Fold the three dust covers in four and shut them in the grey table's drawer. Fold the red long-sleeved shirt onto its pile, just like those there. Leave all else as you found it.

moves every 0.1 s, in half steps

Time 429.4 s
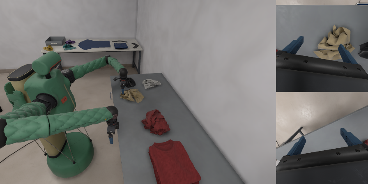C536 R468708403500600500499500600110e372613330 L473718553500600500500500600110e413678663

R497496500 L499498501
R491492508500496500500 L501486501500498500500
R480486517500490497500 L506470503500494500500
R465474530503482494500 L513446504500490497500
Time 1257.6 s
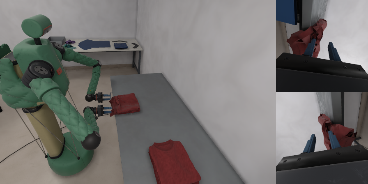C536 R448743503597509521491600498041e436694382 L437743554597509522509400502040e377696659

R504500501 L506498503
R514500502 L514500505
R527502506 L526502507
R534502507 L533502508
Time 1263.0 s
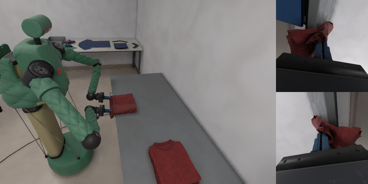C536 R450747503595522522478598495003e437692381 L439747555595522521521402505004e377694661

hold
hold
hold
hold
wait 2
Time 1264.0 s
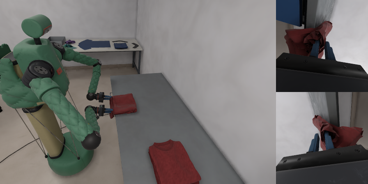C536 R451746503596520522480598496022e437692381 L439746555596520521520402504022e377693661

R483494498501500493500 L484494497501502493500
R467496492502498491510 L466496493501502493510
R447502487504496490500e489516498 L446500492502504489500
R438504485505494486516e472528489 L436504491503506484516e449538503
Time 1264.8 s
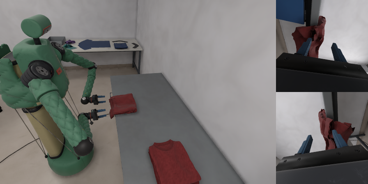C536 R433750499595493531508600501073e425702377 L422750553599492513493400498073e362705661

R467530495507488466500e472532504 L467530500508512467500e471526493
R474534496507488466511e469536505 L472536502508512467511e472528489
R481540497505490464500e465540506 L480542501509510465500e482530481
R486546498507492466512e461544511 L487544502511508464512e479536476
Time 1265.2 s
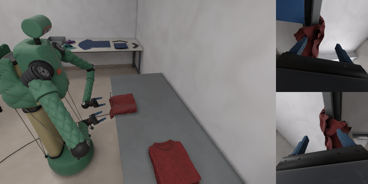C536 R429758499587469537531595506098e418710377 L417758553595469504469405493098e356710659

R492550500505494464500e473542524 L492548500511506464500e467544471
R496550502504494466505e476540530 L495550503511506467505e471542469
R499540501504494471500e482532527 L496542502509506475500e488532471
R497530500505496480500e478528515 L499530501506504481500e490524478
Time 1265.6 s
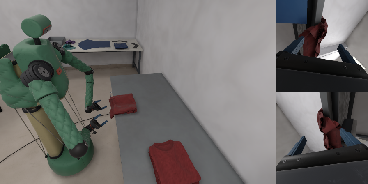C536 R428767499576449539551585512106e413718382 L416767553586449497449415489106e351718653

R499514501e485518508 L497516500504502490500e491516486
R497506500500500497500
hold
R499498499
hold
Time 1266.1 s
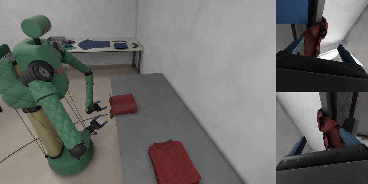C536 R428769499575446539554584512106e411720383 L416769554584447497447416488106e350720652

hold
hold
R500498500
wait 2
R499498499
hold
R501500501501500496500 L504500498501500496500
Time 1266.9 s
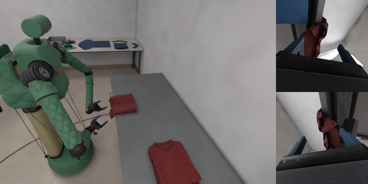C536 R428769499575446539554584512106e411720383 L416769554584447497447416488106e350720652

R507508504502500489500e491514513 L513506498501500490500e503512484
R516518509505502480500e480530525 L527512497502498483500e504524471
R523528513510502471500e472542540 L537518495504498474500e498536458
R528520517510502471500e473542543 L545516495506498473500e492540452
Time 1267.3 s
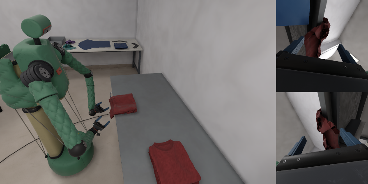C536 R432774501566433536566573515106e407725387 L422772553576435496435425486106e350725646

R529504518506502478500e475530528 L545512495504498474500e490538454
R534482519504502487500e488514513 L544494496503498481500e500524467
R535464518 L540474498
R536452519 L541456499
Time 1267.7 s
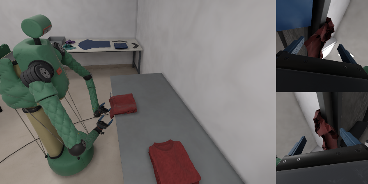C536 R440770505560428534572567516106e405729391 L431770552569428495428433484106e350729640

R538450521 L541452499
R538452521 L540450498
R536452519 L537452498
R526456516 L528454496
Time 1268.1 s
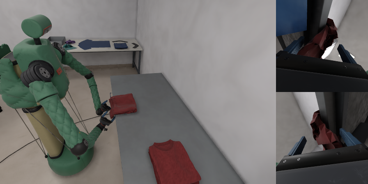C536 R448760509560428534572568516106e409725390 L439761552569428495428432484106e353726643

R515460511 L515460498
R504474504 L503472497
L499484499
R497494500
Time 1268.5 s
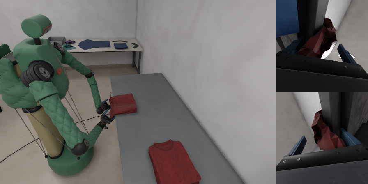C536 R449756510560428534572568516106e411724389 L441756551569428495428432484106e354724645

hold
hold
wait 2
R496496499499500504500 L496494499499500504500
R494492497496500510500 L491492498498500511500
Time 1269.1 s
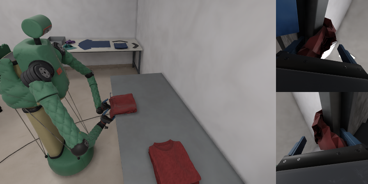C536 R449756510562429534570569516106e411723388 L440756551571429496430431484106e353724645

R490488496495500517500e500488479 L486488498497500519500
R487484496494500524500 L483484498496500523500e483486525
R487486494494500527500 L484484499493500526500e483484525
R490488493494498527496 L486486501493500526496
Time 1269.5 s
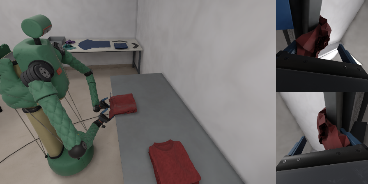C536 R446753509573442536558581513106e409721383 L438753551581442498442419487106e350722650

R493488493494498527500 L486488501494500527500
R494486495493500526488 L490488502494500527492
R498486496494500524500 L496486504493500526500
R505484497494500524491 L502484504494500524491
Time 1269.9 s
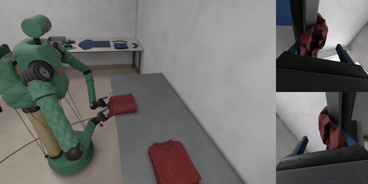C536 R446751508582458539542590510086e408717376 L436751552591458501459409491086e344719655

R510482498494500527500 L505482507496500526500
R508482497494500527489 L506482505494502527489e497476524
R507488498493500526500 L506486505493502526500e498478523
R507490498493500526488e509480484 L506490505493500526488e500482518
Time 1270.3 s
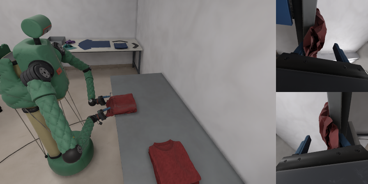C536 R448749508588476540524597505065e407714371 L438749553597476501476403495065e343714660

R507492498494500527500e511480485 L506492505494500527500
R506492500496500526494 L504492504496500526494
R506494500495500520500 L503494503495500520500
R504494498495500514500 L501496501495500514500
